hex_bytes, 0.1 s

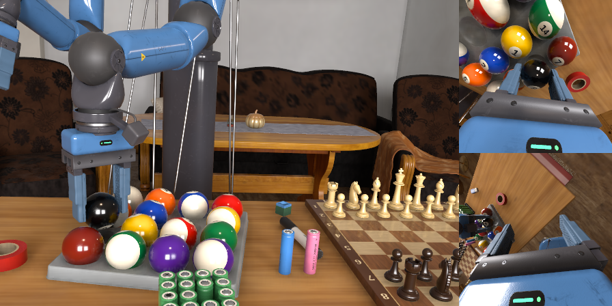R -461 99 808, 4 87 -49, -82 31 48, 94. L -185 249 604, 0 100 0, -77 0 -64, 56. Base. Camera 316, 1 24 97, 100 -5 0

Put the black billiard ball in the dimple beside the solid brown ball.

8008008008008008000008057FE8578087FA7FA82B800800800
